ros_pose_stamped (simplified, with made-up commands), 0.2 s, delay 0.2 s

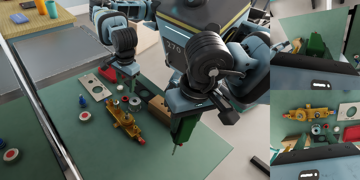R 459 11 1025, -1 -1 -100, 16 -99 1, 62. L 499 327 1137, -1 0 -100, 93 -37 -1, 42. Base. Camera 767 456 1517, -45 -56 -69, -79 61 2
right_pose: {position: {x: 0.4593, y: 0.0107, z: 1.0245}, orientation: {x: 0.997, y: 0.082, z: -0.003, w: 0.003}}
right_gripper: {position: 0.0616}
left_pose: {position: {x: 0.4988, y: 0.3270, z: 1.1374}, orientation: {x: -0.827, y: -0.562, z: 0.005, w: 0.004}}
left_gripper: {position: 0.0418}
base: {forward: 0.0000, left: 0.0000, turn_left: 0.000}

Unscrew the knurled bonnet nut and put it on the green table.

right_pose: {position: {x: 0.4975, y: 0.0710, z: 0.9849}, orientation: {x: 0.970, y: -0.242, z: 0.002, w: 0.005}}
left_pose: {position: {x: 0.4990, y: 0.3271, z: 1.1382}, orientation: {x: -0.827, y: -0.562, z: 0.005, w: 0.004}}
left_gripper: {position: 0.0298}
